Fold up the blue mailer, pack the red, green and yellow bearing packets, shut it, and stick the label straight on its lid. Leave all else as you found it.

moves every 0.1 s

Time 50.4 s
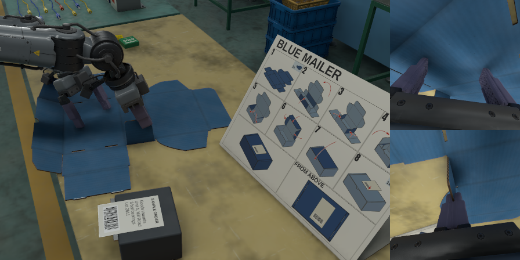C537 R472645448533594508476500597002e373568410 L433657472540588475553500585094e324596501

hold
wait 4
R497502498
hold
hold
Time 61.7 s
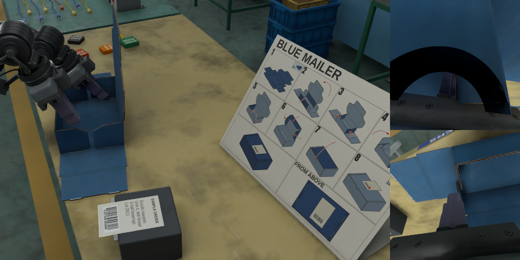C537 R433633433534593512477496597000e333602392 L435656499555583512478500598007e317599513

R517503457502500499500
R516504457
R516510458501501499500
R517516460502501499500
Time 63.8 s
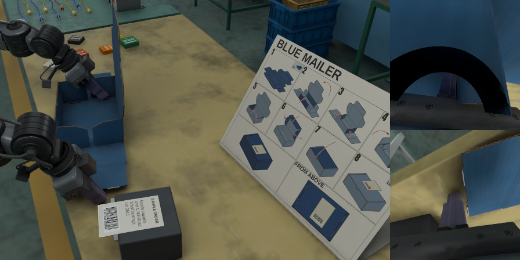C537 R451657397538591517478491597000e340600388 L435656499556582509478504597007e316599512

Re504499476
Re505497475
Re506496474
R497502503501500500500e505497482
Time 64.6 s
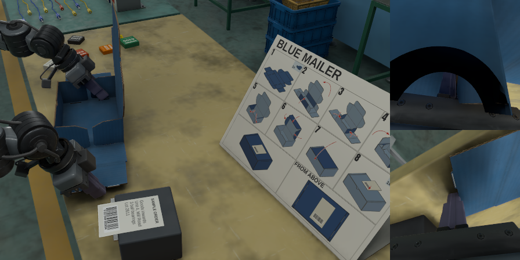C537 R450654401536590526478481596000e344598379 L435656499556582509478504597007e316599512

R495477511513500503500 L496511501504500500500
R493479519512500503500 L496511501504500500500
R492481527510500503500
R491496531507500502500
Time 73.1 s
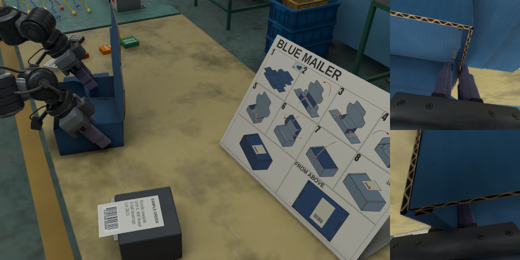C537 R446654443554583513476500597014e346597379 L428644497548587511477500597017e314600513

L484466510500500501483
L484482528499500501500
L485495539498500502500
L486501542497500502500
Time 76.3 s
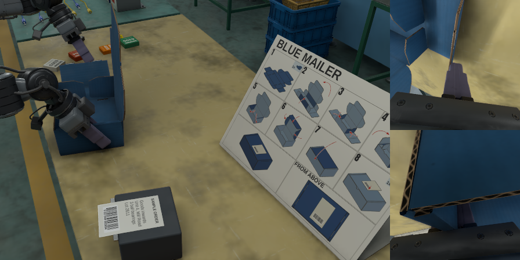C537 R446654442554583513477500597014e346597379 L421643524549583475480539590000e317599505

L502525480499500501500
L501518490
L499497492502500501500
L501481486505500501540
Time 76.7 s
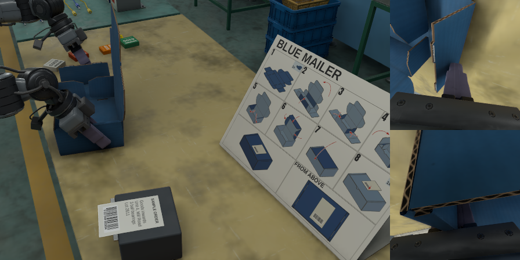C537 R446654442554583513477500597014e346597379 L423646518548584477479537591000e315600505

L503475477507500502540
L505476472508500502540
L506482468509500502540
L504489472508500502540
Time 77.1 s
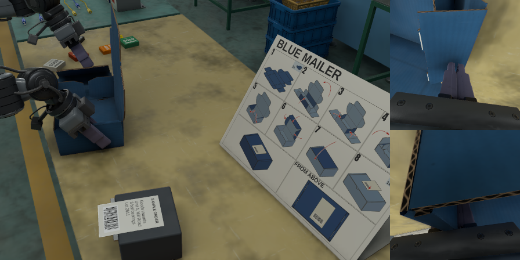C537 R446654442554583513477500597014e346597379 L426636506546588488478524595012e314601504

L501495485504500501540
L499499496500500500540
L498501500499500500531
hold
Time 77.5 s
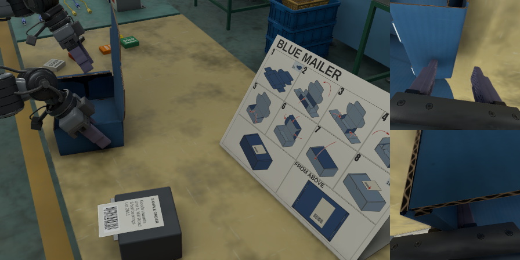C537 R446654442554583513477500597014e346597379 L426635504546588489478523595064e314600505

hold
hold
L503505487501498494500
L509509474503495488500
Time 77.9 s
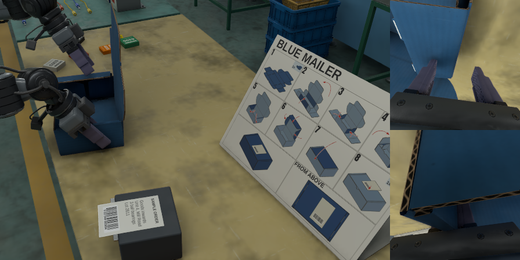C537 R446654442554583513477500597014e346597379 L428637500551585491477523594064e312601508

L511514475507496489500
L512518483511498493500
L510524492514499498500
L506530501516500502500
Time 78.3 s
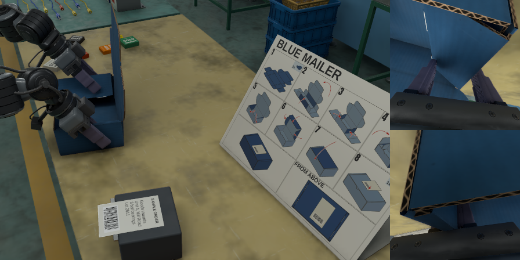C537 R446654442554583513477500597014e346597379 L433645493558581508476508597064e314598520

L501531507511500503500
L498528508505500501500
L497521505503500501500
L497517504503500501460
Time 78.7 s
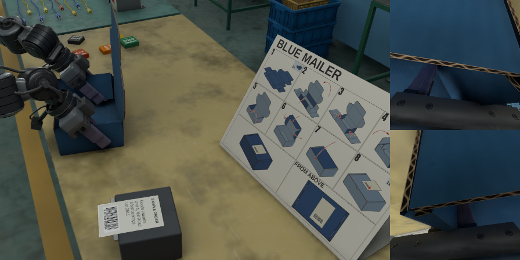C537 R446654442554583513477500597014e346597379 L433653495556582515475499597064e319596522

L497511506502500500460
L497504507502500500460
L497501510503500499500
L496498512504500499460
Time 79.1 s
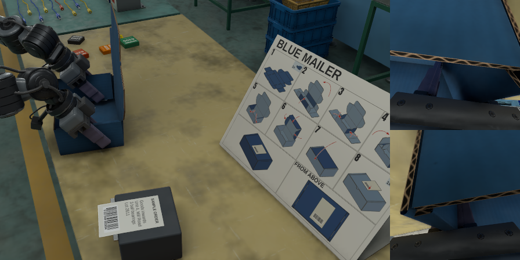C537 R446654443554583514476499597014e346597379 L433652496554582518476494597040e320595522

L496498512505499499463
L498498509504500499500
L499500504503500499500
L499503502
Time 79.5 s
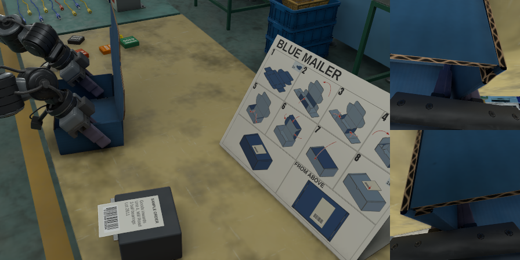C537 R446654443554583514476500597014e346597379 L432652499554582521476491597017e320595524

hold
hold
L499501500
hold
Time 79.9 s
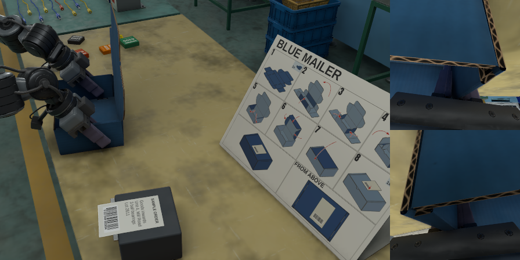C537 R446654443554583513476500597014e346597379 L432652499554581521476491597016e320595524

hold
L499501500502500500490
L499501499502500500506
L499505499
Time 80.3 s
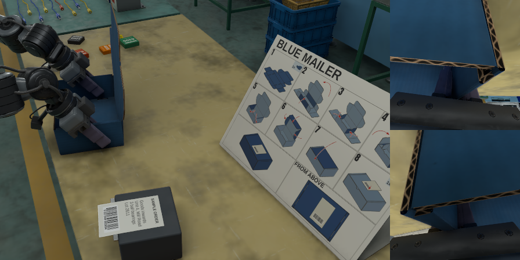C537 R446654443554583513477500597014e346597379 L432652499554581521476491597015e320595524

L499511499
L498516499
L498519500503499500506
L498520499
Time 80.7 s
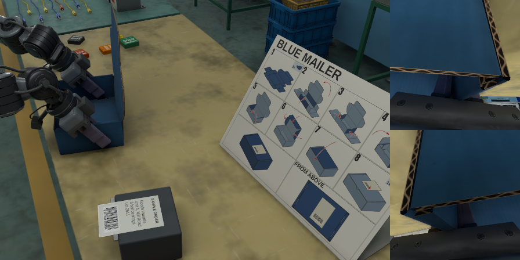C537 R446654443554583513477500597014e346597379 L432653500554582522475491596017e320595524

L498520499502500499510
L498518499502500499505
hold
hold
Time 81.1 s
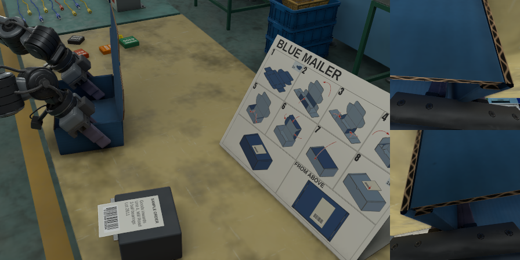C537 R446654443554583513477500597014e346597379 L432654499553582521476490597023e321595523

hold
hold
L499516499
L499517499
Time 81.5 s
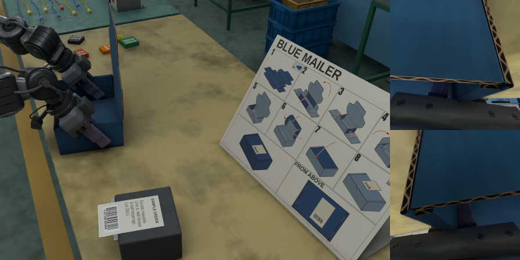C537 R446654443554583513477500597014e346597379 L432654499552583521476490597022e321595523

L499518499
L499519499
L499520499
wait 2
L499516498498499496500
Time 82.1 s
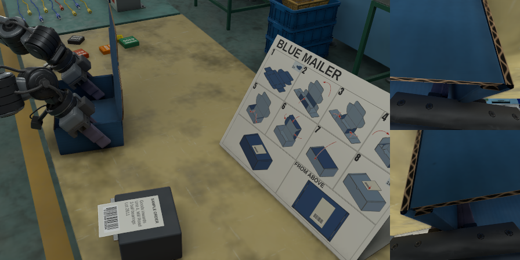C537 R446654443554583513477500597014e346597379 L432654499552583521476490597022e321595523

L499510496493499494500
L499509497493499494500
L499509499
hold
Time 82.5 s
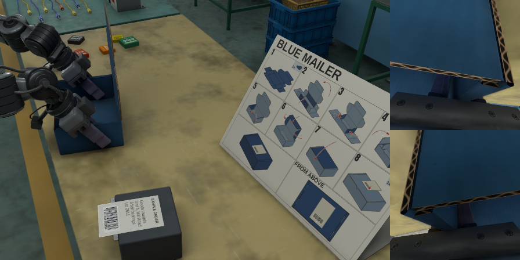C537 R446654443554583513477500597014e346597379 L433654498555583513476501597022e318597522

hold
L497490500501500498500
L495470500501501497500e495499513
L496456500502504492500
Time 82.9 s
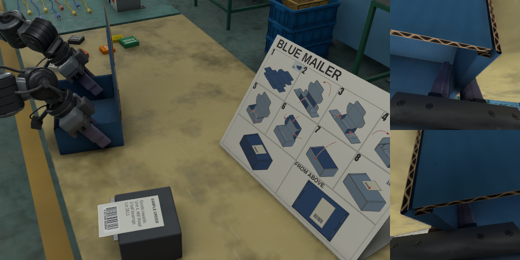C537 R446654443554583513477500597014e346597379 L432648498556582513476500597022e317597524

L496455504503508488500
L496465513501511488500
L497476524500513490478
L498481529500514491500
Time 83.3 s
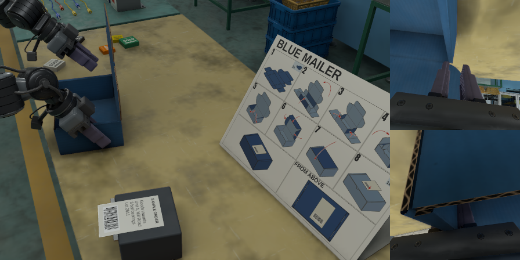C537 R446654443554583513477500597014e346597379 L431632504570571505492501600022e308596534

L499482529499514491500
L500482529499514491500
L502482527499514492500
L513486519499514492500
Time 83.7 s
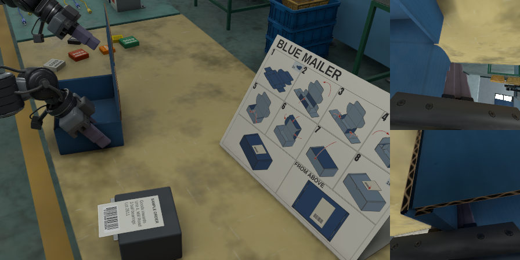C537 R446654443554583513477500597014e346597379 L431623516578561488514502599000e302594543

L524491510499514492500
L531495501499514492500
L529498495499512492500
L511500491500507495500
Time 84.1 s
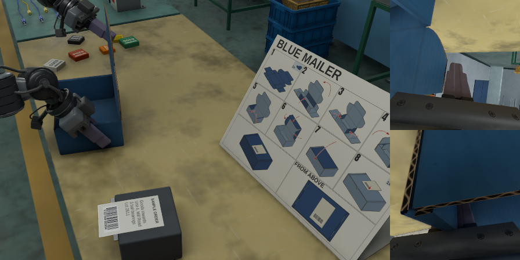C537 R446654443554583513477500597014e346597379 L444620518581550471534500594000e312589545

L490502489
L476504488500501500500
L472505483
L474505478e479507501
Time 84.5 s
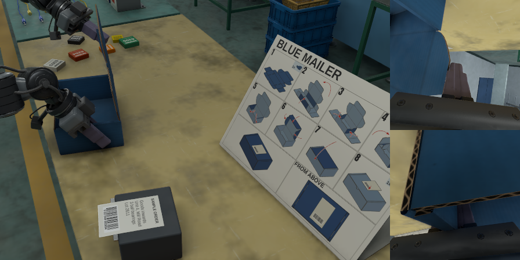C537 R446654443554583513477500597014e346597379 L437620514581549469536499593000e305592546

L479503474
L486497472
L492493471
L499493470
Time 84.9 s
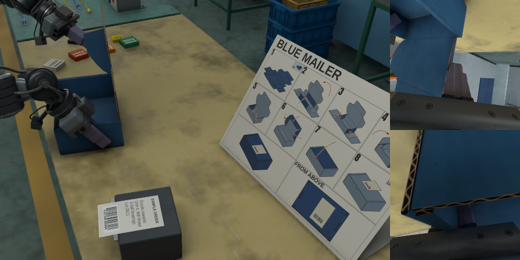C537 R446654443554583514477499597014e346597379 L431619502581549469536499593000e301594544

L506495469
L516496471
L524498476
L529499484
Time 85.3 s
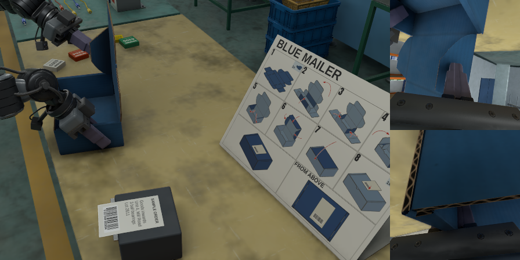C537 R446654442554583515477498597014e346597379 L438617491581549469536499593000e309595536

L529501490
L523503496
L516504499
L509503500
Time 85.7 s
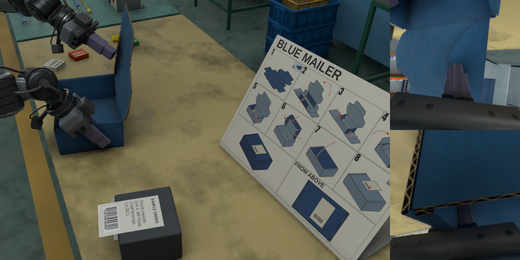C537 R446654443554583513477500597014e346597379 L449618488581549469536499593000e318593532

L504502500
L501502500
L500502500
L500502500
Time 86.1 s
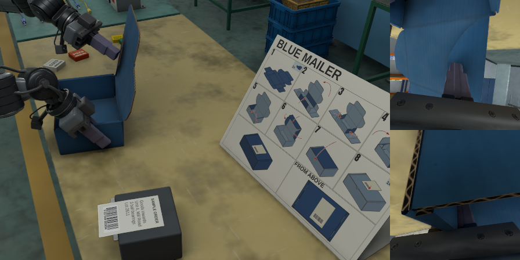C537 R446654443554583513478500597014e346597379 L450618488581549469536499593000e320593531

hold
hold
hold
R497509500500499498510 L477502503500495502500
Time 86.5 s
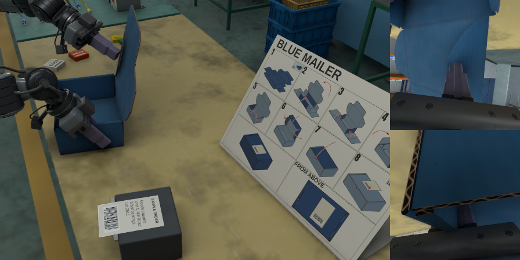C537 R446654443554583513478500597014e346597379 L450618488582549470535499594000e320593531

R497509500500499498509 L455503506499490504500
L446504509499489505500
L448503510499489505500
L451504516499489505500
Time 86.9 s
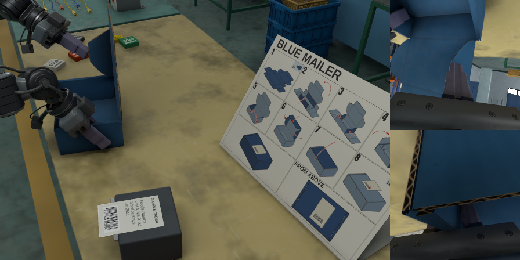C537 R446654443554583513477500597023e346597379 L427619492582555482519503598000e301599534

L457505525499489504540
L471506537499488504540
R497506499 L484508546499488505540e483495513
R497490499 L492509551499489505540
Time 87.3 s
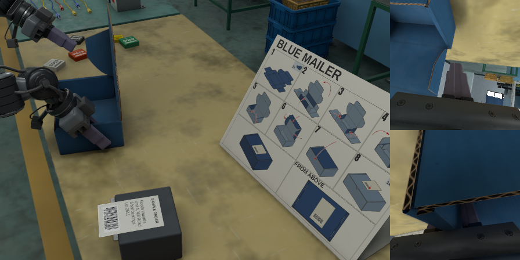C537 R446654443554583513477500597023e346597379 L417622510580560496501505600002e288598540

R496470499501498497500 L494509552499489505540
R498455498502495492500e494501480 L496509550499489504540
R500454495503492489500e492500473 L498508550499489504540
R501467487505489489500e488501472 L497508550499489505539
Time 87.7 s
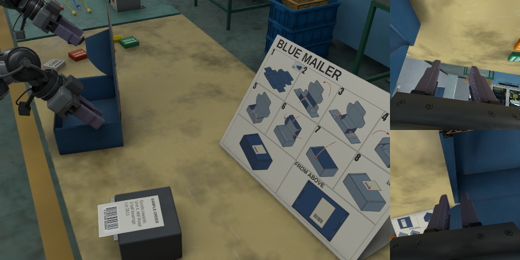C537 R445636441562576521468500595023e344598371 L415625533575565508484507599059e285596543

R502481480505487491477 L496508551499489505500
R503487475504485492500 L496508551499489504500
R505488475505485493500 L497508550500489504500
R504488475505486493500 L497508550500489505500
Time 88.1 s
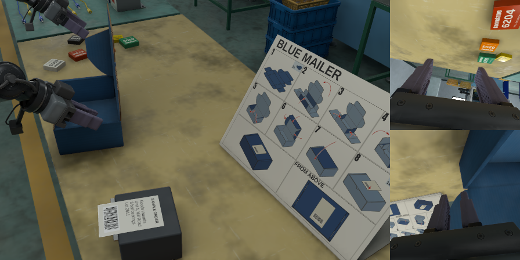C537 R446629430564566540448498585022e338598360 L414629555569570519468506594077e286595545

R504488476505486493500 L497508551499489505500
R503488476504485493500 L496508551499489504500
R503489477504486493500 L497507550499489504500
R502493485503492496500 L496508550499488505500
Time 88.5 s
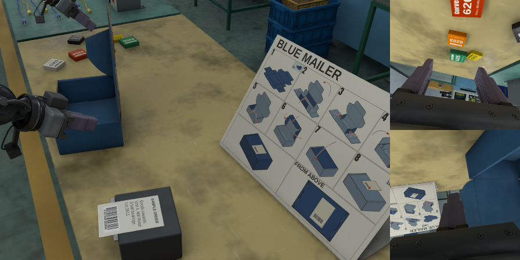C537 R447624420560556557431500573000e338594349 L412633578559575529451505587077e291593548

L497508551499488505500e515491511
L496507552500489504500
R500500502500500500500 L496507551500489504500
L497508549499489504500
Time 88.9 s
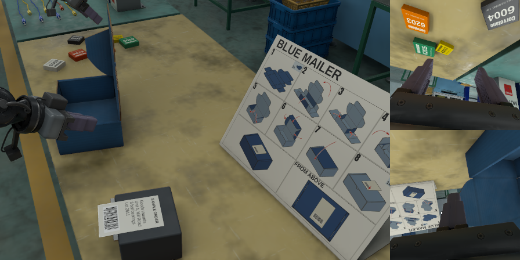C537 R447624420560556557431500572000e338593348 L411636601548579537437502577077e298589552

L497507546499490504500
L498504528500494503500
R500501500 L499501509
L499501499
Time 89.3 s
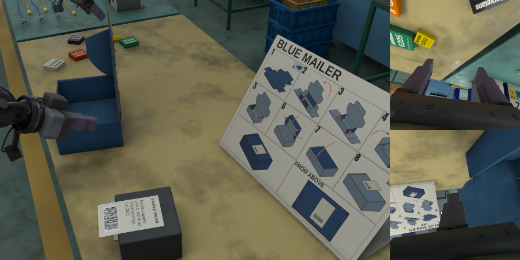C537 R447624420560556557431500572000e338593348 L410638611543581540431500572077e305585555

hold
hold
hold
R501500500 L501500500
R502499501 L502500500
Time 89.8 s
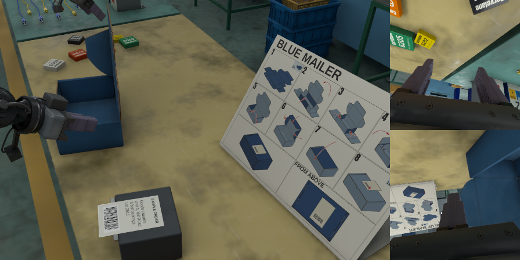C537 R448624420560556557431500572000e338593348 L410638611543581540431500572077e305585555

R502499501
hold
hold
hold
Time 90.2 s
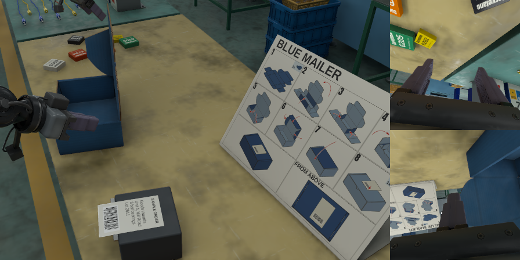C537 R448624420560556557431500572000e338593348 L410638611543581540431500573077e305585555

R501500501 B500501499
R502500503500499500500 B499502497
R503500506500498500500 B499503494
R504500507500498500500 B498504490
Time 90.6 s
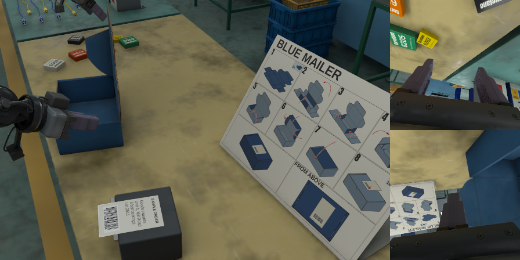C537 R448624421559556558430500572000e338593349 L412638610543581540432500573077e306585555

R505500508500498500500 B498506487
R505501510500497500500 B497508485
R507501512500496500500 B497509483
R508500514500496500500 B497509482
